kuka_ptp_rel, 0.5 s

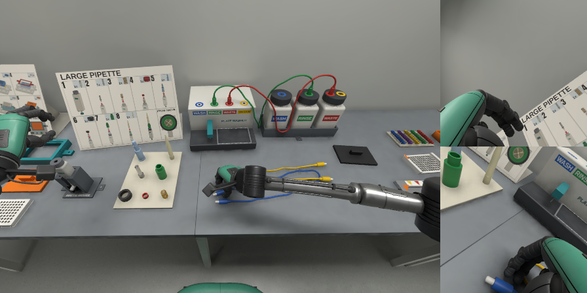R joints 58 38 -91 110 23 -56 73, 423 -9 16, -4 12 -99, 95 30 0, 22, tips 15 28 124, 24 65 126, 6 65 125, -10 40 66, -22 39 60. L joints 18 108 -54 125 -49 -57 146, 474 453 254, 81 17 -57, -56 -11 -82, 23, tips 15 -28 124, 24 -65 125, 7 -66 125, -10 -41 66, -22 -40 59. Torso joints 310. Base. Head 0 43. Camera 109 0 566, 68 0 -73, 0 -100 0

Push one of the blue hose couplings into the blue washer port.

R: PTP_REL {A1 0.41, A2 -0.18, A3 -1.22, A4 -0.68, A5 -0.45, A6 0.84, A7 0.88}
R: GRIP(20.6)
R: SET_thumb({thumb_x 0.2, thumb_y 2.2, thumb_z 0.2})
R: SET_index({index_x 0.0, index_y -2.0, index_z 0.0})
L: PTP_REL {A1 -0.04, A2 -0.21, A3 0.09, A4 -0.17, A5 0.02, A6 0.11, A7 -0.12}
L: GRIP(23.0)
